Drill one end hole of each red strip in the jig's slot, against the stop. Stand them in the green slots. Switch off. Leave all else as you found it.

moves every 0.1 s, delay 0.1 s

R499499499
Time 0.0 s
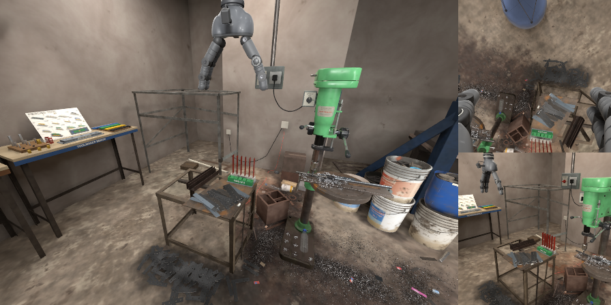C522 R503501387500600499404500527152t500408677i515590678m485590678e539437278 E516522

B501501501
B505505502
B510510504
B515516506
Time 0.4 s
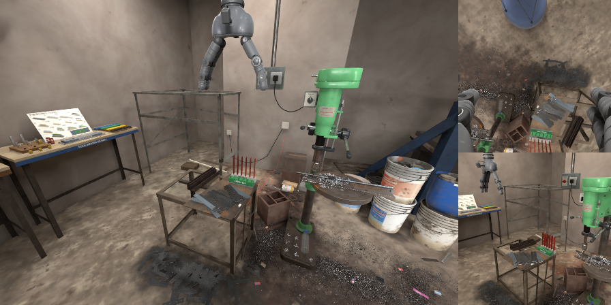C522 R503500388500600500404500527152t500408677i515590678m485590678e539437279 E516522

B519521508
B524525510
B528530512
B532534513
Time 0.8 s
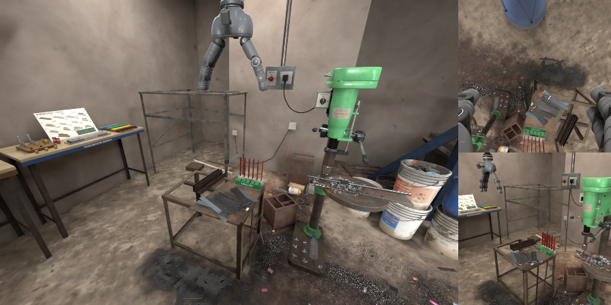C522 R503501388500600499404500527152t500408677i515590678m485590678e539437279 E516522

B536538514
B540542516
B542545518
B545548519
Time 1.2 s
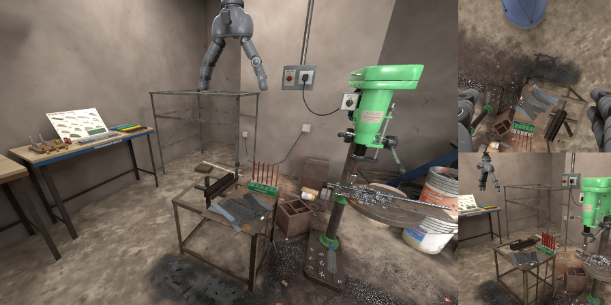C522 R503501388500600499404500527152t500408677i515590678m485590678e539437278 E516522

B547551520
B548552520
B550554521
B551554521
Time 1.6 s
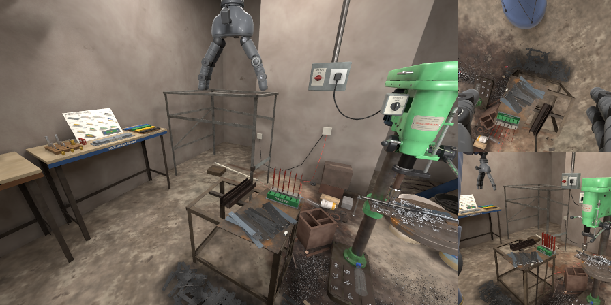C522 R503501388500600499404500527152t500408677i515590678m485590678e539437278 E516522

B551554521
B550554521
B549553521
B548552520
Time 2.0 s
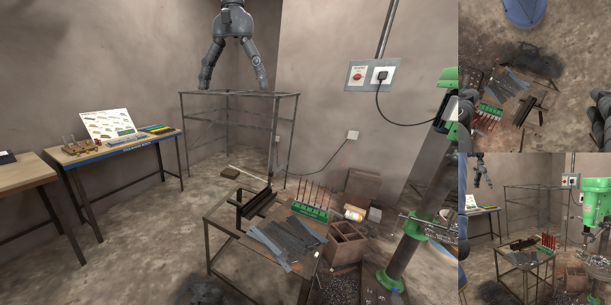C522 R503500387500600499404500527152t500408677i515590678m485590678e539437278 E516522

B546550519
B544547518
B542545518
B539542516
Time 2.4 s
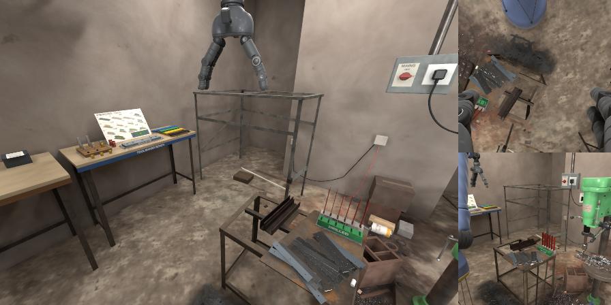C522 R503500387500600499404501527152t500408677i515590678m485590678e539437277 E516522

B535537514
B531533513
B527529512
B523525510
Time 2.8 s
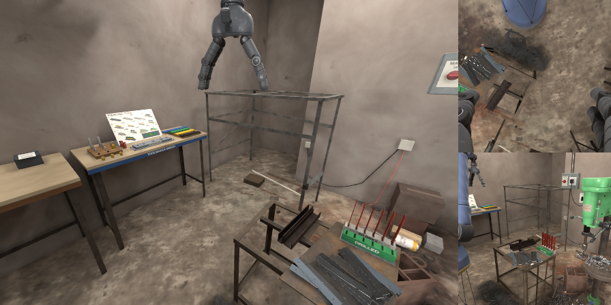C522 R503500387500600499404501527152t500408677i515590678m485590678e539436277 E516522

B518519507
B514514505
B509509504
hold
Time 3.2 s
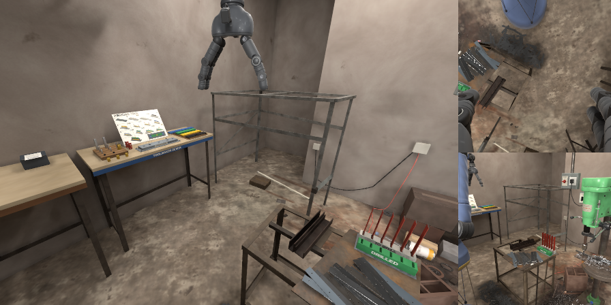C522 R503501387500600499404501527152t500408677i515590678m485590678e539436277 E516522

hold
hold
hold
R499497501e498499504
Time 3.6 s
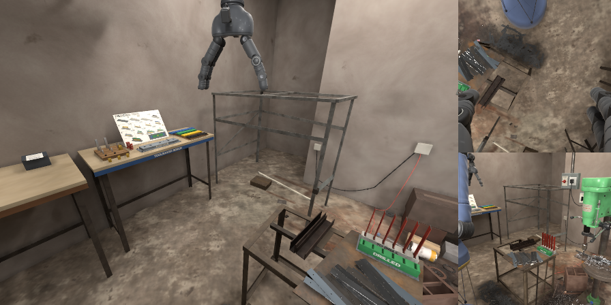C522 R503500387500600499404500527152t500408677i515590678m485590678e539437278 E516522

R499492501e498494503
R498487499e499488503
R499482498e500484503
R499478498e498481502
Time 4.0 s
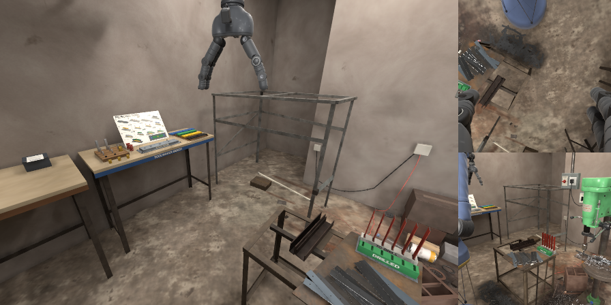C522 R503500387500600499404500527152t500408677i515590678m485590678e539437278 E516522

R499476499e494481501
R499474499e491481500
R499474499e493481500
R498477498e497481502
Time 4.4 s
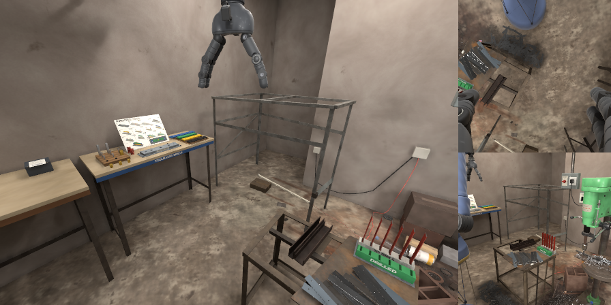C522 R503499388500600499404500527152t500408677i515590678m485590678e536437277 E516522

R499481498e500481504
R500480499e500481503
R500480499e500481503
R499478499e498481502
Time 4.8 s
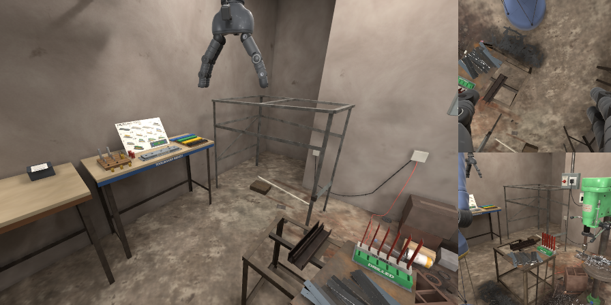C522 R503499387500600499404500528152t500408677i515590678m485590678e536437277 E516522

R498479499e499481503
R498479498e500481503
R499479498e498481503
R499478499e498481502
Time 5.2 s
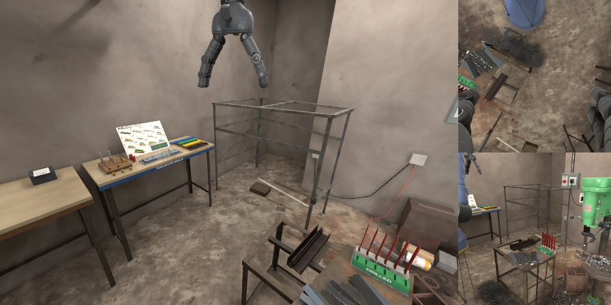C522 R503499387500600499404500527152t500408677i515590678m485590678e536437277 E516522

R499479499e499481503
R499479499e500481503
R499480499e501481503
R499479498e498481502
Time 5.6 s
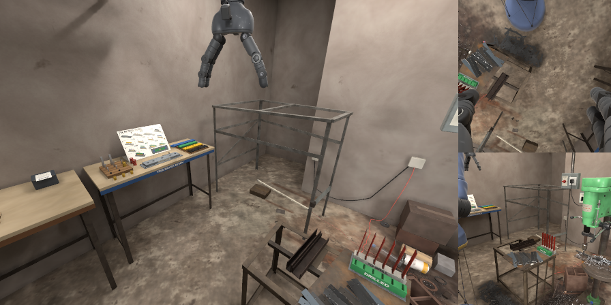C522 R503499388500600499404500527152t500408677i515590678m485590678e537437277 E516522

R499479498e498482503
R499479498e499482503
R499481499e500482504
R499480499e499482503
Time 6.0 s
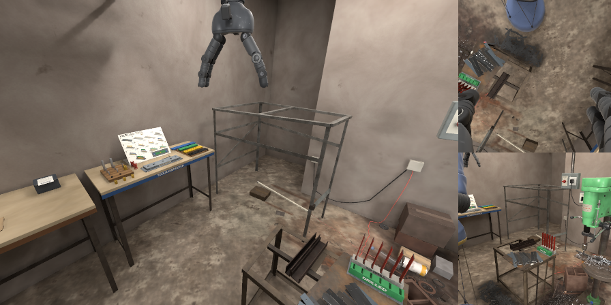C522 R503499387500600499404500528152t500408677i515590678m485590678e537437277 E516522

R499479499e498481503
R498479498e499481503
R498479498e499481503
R499479499e498481503
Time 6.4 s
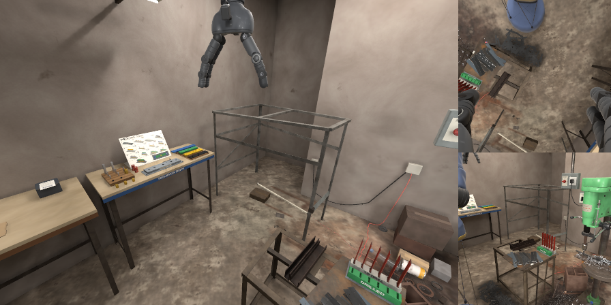C522 R503499387500600499404500528152t500408677i515590678m485590678e537437277 E516522

R499478499e498481503
R499478498e499481503
R499479498e500481503
R499482499e502481504
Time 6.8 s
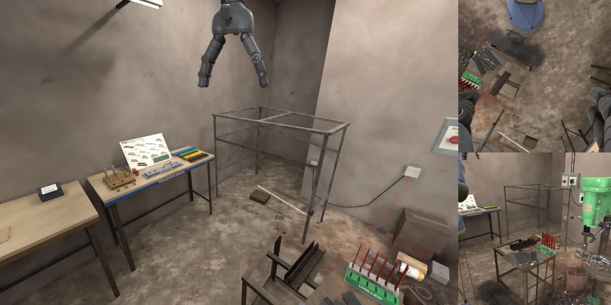C522 R503499387500600499404500527152t500408677i515590678m485590678e537437277 E516522

R499486499e507481507
R498490498e506488506
R499494498e501495504
Re497501502
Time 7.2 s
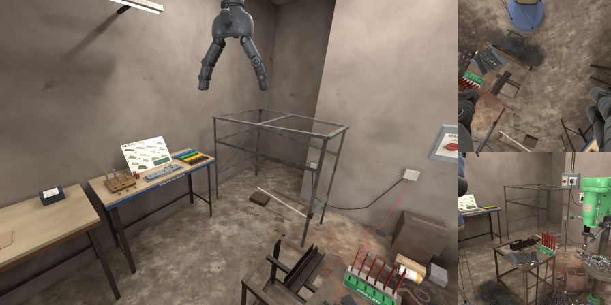C522 R503501387500600499404500527152t500408677i515590678m485590678e539437278 E516522

hold
hold
hold
hold
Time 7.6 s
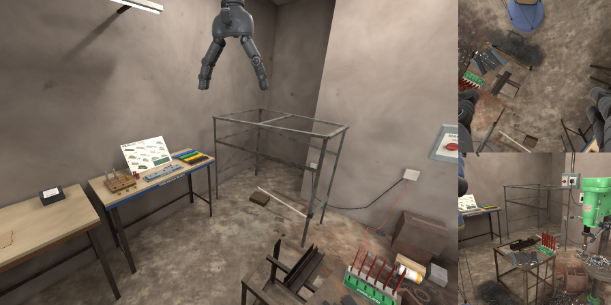C522 R503500387500600499404500527152t500408677i515590678m485590678e539437278 E516522

E491501
E469505
E436511
E402516
E375520
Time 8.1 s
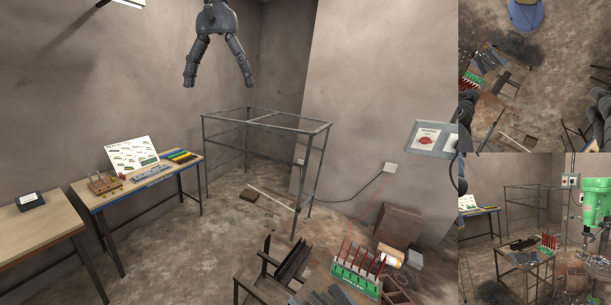C524 R479500386500600499401500512152t500408677i515590678m485590678e531436283 E507524

E359523
E357523
R499499498 E368522
E392518
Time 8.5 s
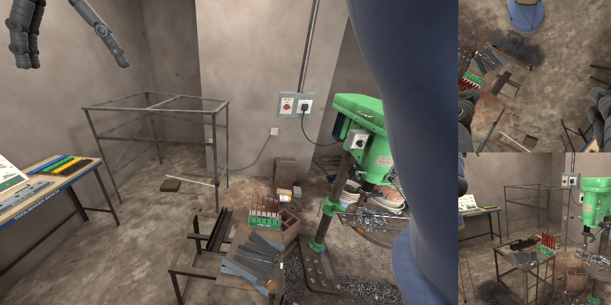C529 R395498347501600500410500456152t500408677i515590678m485590678e495434290 E474529

E425512
hold
hold
hold
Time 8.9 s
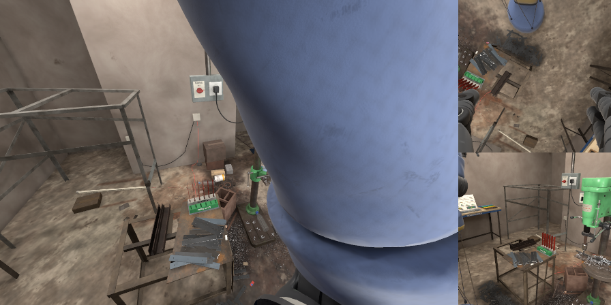C532 R363497308501600500429500430152t500408677i515590678m485590678e476433285 E456532

hold
hold
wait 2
R501503504501498501500t500508500i500492500m500492500e503498510
R501507509503496501500t500512500i500488500m500488500e508498517
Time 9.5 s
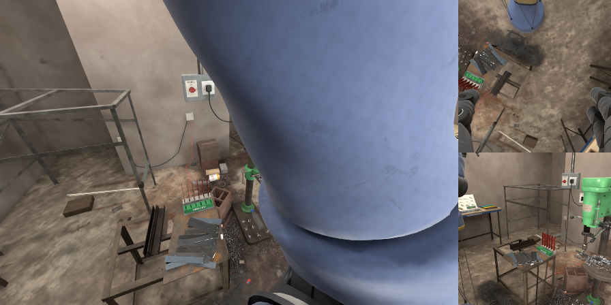C532 R362497306501600500430500429152t500408677i515590678m485590678e476432286 E455532

R502511516504494503500t500511500i500489500m500489500e511497527
R502515522506492504500t500509499i500490499m500490499
R502520529507489505500t500507499i500489499m500489499
R502523533509488505500t500506500i500489500m500489500e516503546
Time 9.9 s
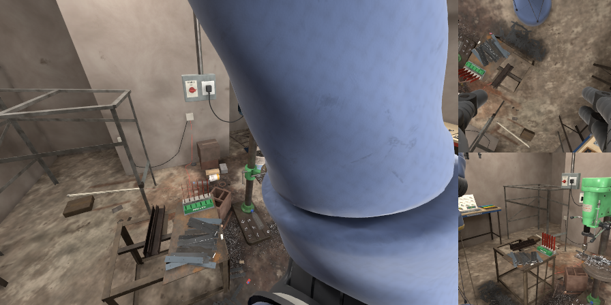C532 R362503315497600507438503422130t500423677i515575678m485575678e483432299 E455532

R502525536510487506500t500506500i500488500m500488500e518504546
R502527537510486506500t500507500i500487500m500487500e520506547
R502528537510485506500t500508500i500488500m500488500e518511552
R502528538510485507500t500508500i500488500m500488500e518515554
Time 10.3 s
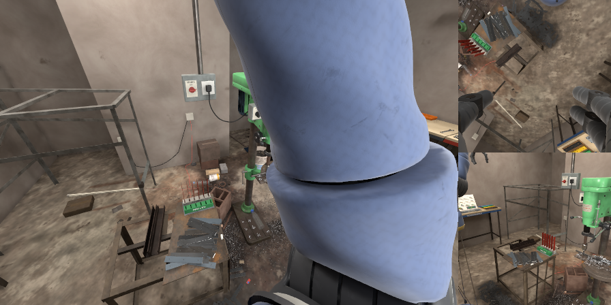C532 R363515331486597518454510412106t500431677i515560678m485560678e490434319 E455532

R502528539510485507500t500509500i500488500m500488500e520513547
R502529539511485506500t500509500i500488500m500488500e520512541
R502529539511485506500t500509500i500488500m500488500e518519549
R502529539511485507500t500510500i500488500m500488500e519522550
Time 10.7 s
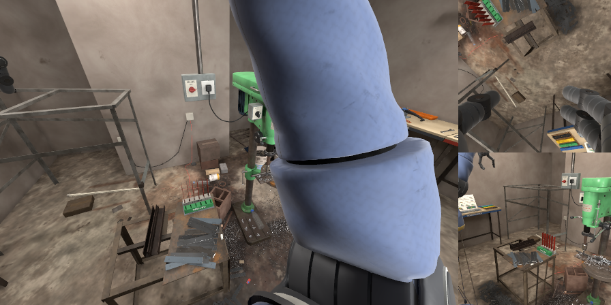C532 R363527349473592528473521406082t500441677i515546678m485546678e498440338 E455532

R502529541510486507500t500509500i500488500m500488500e522520543
R502528540510486506500t500511500i500488500m500488500
R503529539511485506500t500512500i500488500m500488500
R502528538511485507500t500512500i500488500m500488500
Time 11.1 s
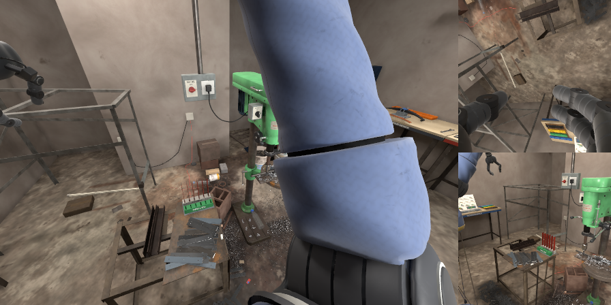C532 R363540367458584533491533406056t500453677i515532678m485532678e508447353 E455532

R502529539510485507500t500512500i500488500m500488500e524536550
R502529540510486507500t500512500i500495500m500495500e524543554
R501531540511487507500t500512500i500495500m500495500e523551556
R498529538511488508500t500513500i500496500m500496500e522549548
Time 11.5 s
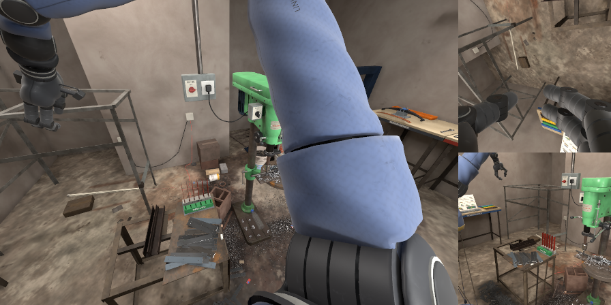C532 R363553384443575535507546412030t500468677i515521678m485521678e517463374 E455532

R494529534511490509500t500509500i500499500m500499500
R491528530511492511500t500507498i500493498m500493498
R486529526512494512500t500503500i500499500m500499500
R484530524512496514500t500507498i500495499m500495499e502541527
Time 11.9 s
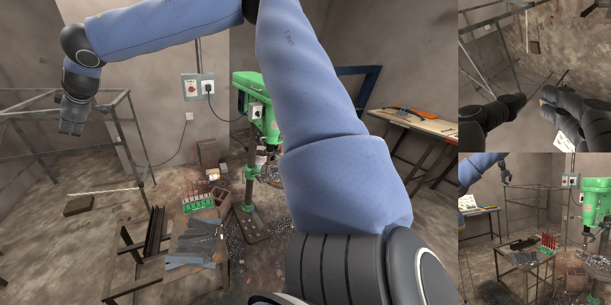C532 R359565398429560536511561422014t500479676i515516677m485516677e522480387 E455532

R482530523511497515500t500514495i500490497m500490497e498543526
R482529522511499515500t500501500i500499500m500499500e495545525
R484528520511501514500i500504501m500504501e490544521
R486527516510503514500t500493503
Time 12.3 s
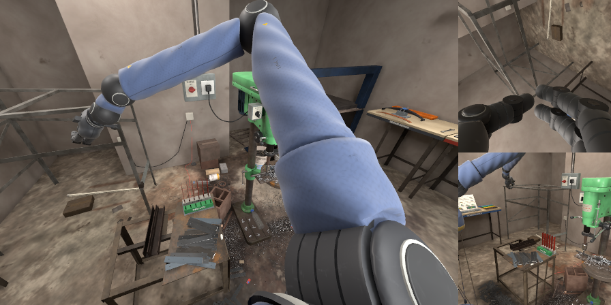C532 R351578409418539543500574433002t500487674i515511676m485511676e519496396 E455532

R490525511509506512500e485546517
R494523508508509510500t500499501e485549517
R499520505506512508500e485550515
R503519502504514507500e483546511
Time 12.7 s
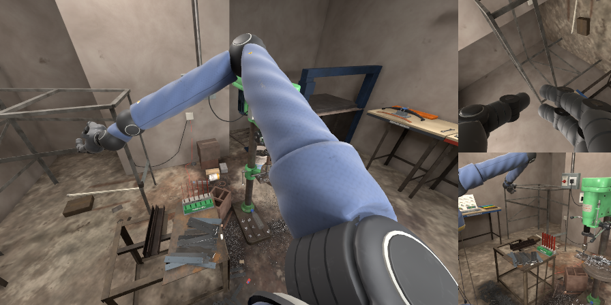C532 R348588414419521555482580443012t500482676i515516678m485516678e513515402 E455532

R505518499504516506500e478543507
R506517498503518505500e473541504
R506517497503518505500e474548504
R505516497503517504500e478556504
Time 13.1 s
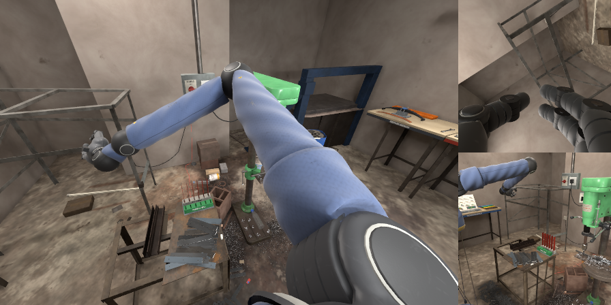C532 R351595416433512573463580453012t500482677i515517678m485517678e505533405 E455532

R507519500501517504500e483564503
R509518502500516504500e487561500
R511521504498515503500e492561499
R513523507496514502500e499559498
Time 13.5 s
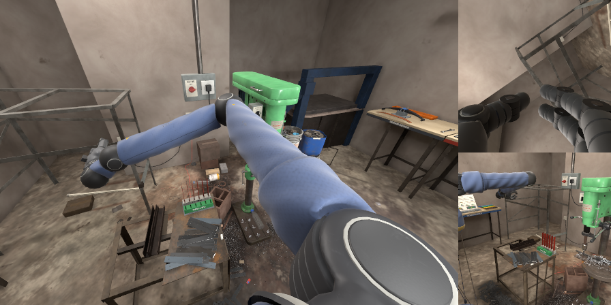C532 R355603417451509587450578464012t500482677i515517678m485517678e501561406 E455532

R515528511494513502500
R518532515491513502500
R520533517490512502500e512557493
R522534519489511501500e515554492
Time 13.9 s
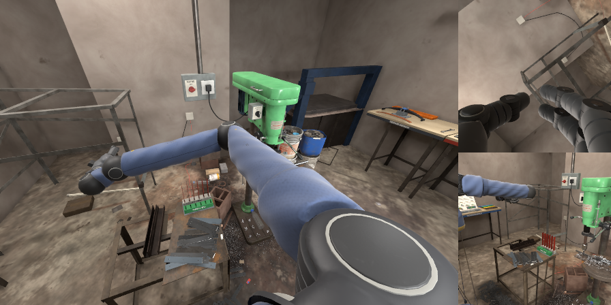C532 R363616424469519593441573465012t500482677i515517678m485517678e506588404 E455532

R521533519489510502500e514553488
R522535520488511502500e513557484
R522536521487511501500e511556481
R523538522487511501500
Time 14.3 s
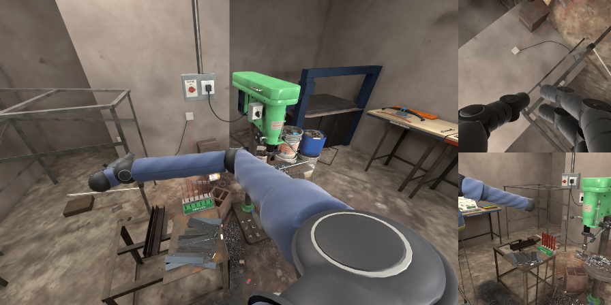C532 R373632433483536592434565462012t500482677i515517678m485517678e511612397 E455532

R525538523487512502500
R526538524486512502500
R525539524486512501500
R525538523487512501500
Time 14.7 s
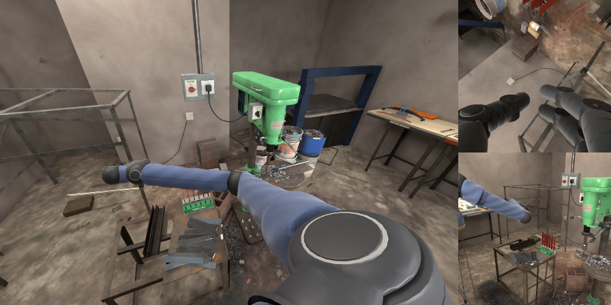C532 R384649444498555583426555461012t500482677i515517678m485517678e514634385 E455532

R525538523487512501500
R525538524487512501500
R525538525486512501500
R524538524486512501500
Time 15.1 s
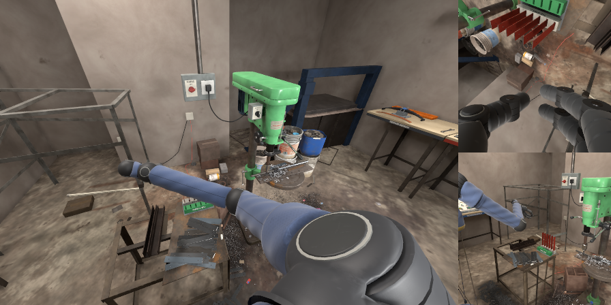C532 R395667455510572569419547464012t500482677i515517678m485517678e511647375 E455532

R524538524487512501500
R523535523487511501500
R523533522488511501500
R519529518490509501500
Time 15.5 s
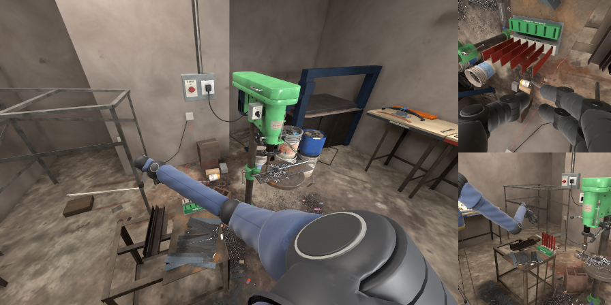C532 R406685465520585549413538469012t500482677i515517678m485517678e504652368 E455532

R516523516492508501500
R511516512493506501500
R508510509495504501500
R504505503
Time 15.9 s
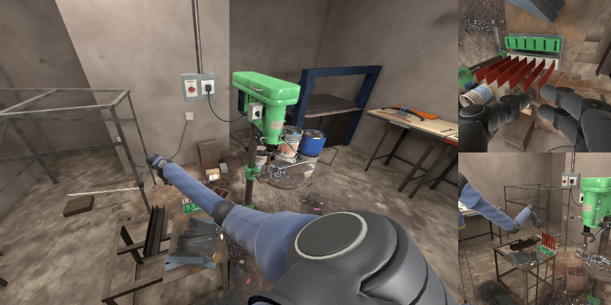C532 R413695471523590536409533475012t500482677i515517678m485517678e499651367 E455532

hold
hold
hold
hold
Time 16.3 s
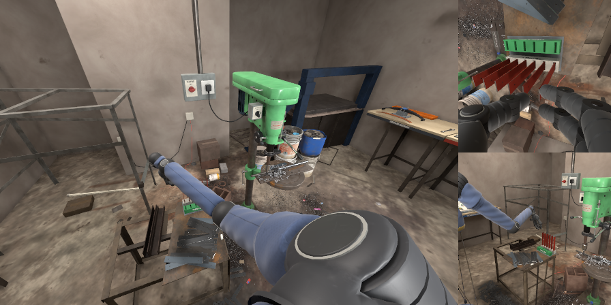C532 R413696472523591535409533475012t500482677i515517678m485517678e499651367 E455532

hold
hold
R499496498
hold
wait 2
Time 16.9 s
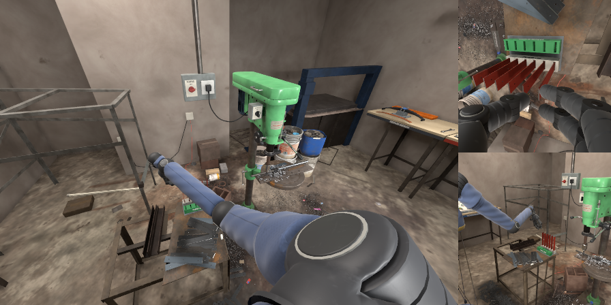C532 R413696472523591535409533475012t500482677i515517678m485517678e499651367 E455532

R500503503
R500508507499501499500
R500513512
R499516514
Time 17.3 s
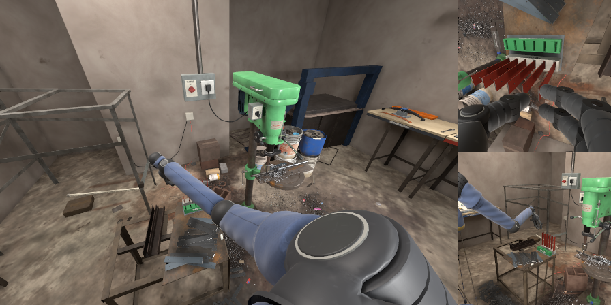C532 R413699474524591534409534475012t500482677i515517678m485517678e496648368 E455532

R501519514500501500500
R501518514
R501519510
R500520505500500501500
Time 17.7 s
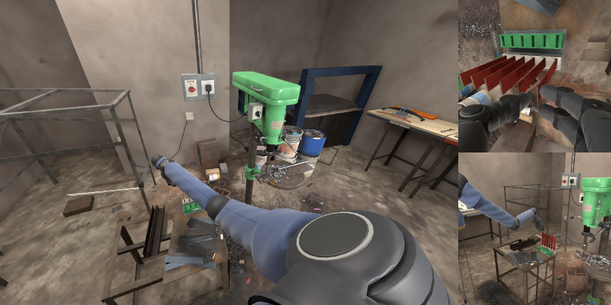C532 R413708481525591533409534476012t500482677i515517678m485517678e493644370 E455532

R500519502
R500518500
R501517498
R501513497
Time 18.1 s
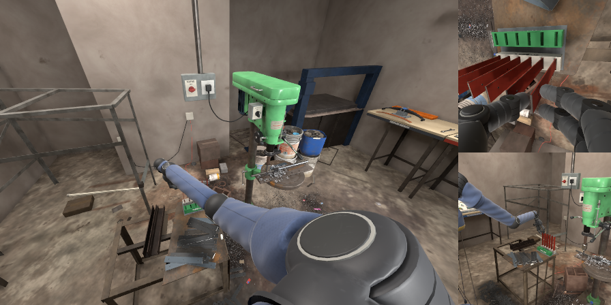C532 R413717482525591533409533476012t500482677i515517678m485517678e491643370 E455532

R500506498500500500500
R500500498
hold
Rt500504500i500496500m500496500
